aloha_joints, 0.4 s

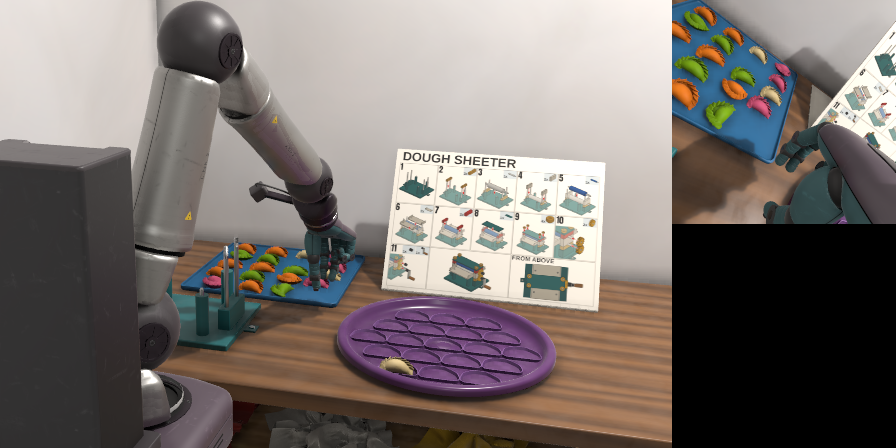R joints 39 17 21 112 6 16 -18, 522 -130 79, -1 0 -100, 99 -13 -1, 41, tips 14 19 124, 23 74 125, 6 75 125, -9 40 66, -21 39 59. Torso joints 571. Base. Camera -701 -413 547, 94 20 -28, 22 -98 3
[0.677, 0.293, 0.369, 1.958, 0.106, 0.282, -0.320, 0.42, 0.014, 0.019, 0.124, 0.023, 0.074, 0.125, 0.006, 0.075, 0.125, -0.009, 0.040, 0.066, -0.021, 0.039, 0.059, 0.571, 0.000, 0.000, 0.000]

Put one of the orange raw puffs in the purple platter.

[-0.002, 0.377, -0.056, 1.825, -0.205, 0.301, 0.307, 0.43, 0.015, 0.018, 0.124, 0.023, 0.074, 0.125, 0.006, 0.075, 0.125, -0.009, 0.040, 0.065, -0.021, 0.039, 0.059, 0.571, 0.000, 0.000, 0.000]
